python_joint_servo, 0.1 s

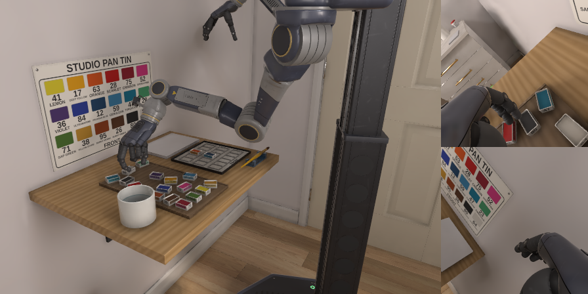R joints 92 88 -45 111 93 -98 18, 366 -383 409, 0 0 -100, 100 0 0, 96, tips 15 -12 123, 21 106 124, 4 106 125, -13 107 122, -28 104 102. L joints -51 41 43 67 -63 -87 71, 546 100 65, 1 2 -100, -48 -87 -2, 44, tips 15 -17 124, 24 -76 125, 7 -76 125, -10 -40 66, -21 -39 60. Torso joints 674. Base. Camera 117 965 495, 17 -91 -37, -98 -18 0
right.servo_j([1.611, 1.534, -0.780, 1.941, 1.619, -1.709, 0.319])
right.gripper.move(0.096)
right.move_thumb(0.015, -0.012, 0.123)
right.move_index(0.021, 0.106, 0.124)
right.move_middle(0.004, 0.106, 0.125)
right.move_ring(-0.013, 0.107, 0.122)
right.move_little(-0.028, 0.104, 0.102)
left.servo_j([-0.893, 0.710, 0.745, 1.178, -1.095, -1.513, 1.241])
left.gripper.move(0.044)
left.move_thumb(0.015, -0.017, 0.124)
left.move_index(0.024, -0.076, 0.125)
left.move_middle(0.007, -0.076, 0.125)
left.move_ring(-0.010, -0.040, 0.066)
left.move_little(-0.021, -0.039, 0.060)
torso.move(0.674)
base.move(0.000, 0.000, 0.000)

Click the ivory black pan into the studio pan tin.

right.servo_j([1.612, 1.534, -0.779, 1.941, 1.620, -1.709, 0.319])
left.servo_j([-0.809, 0.773, 0.746, 1.069, -1.143, -1.519, 1.328])
left.move_little(-0.021, -0.040, 0.059)
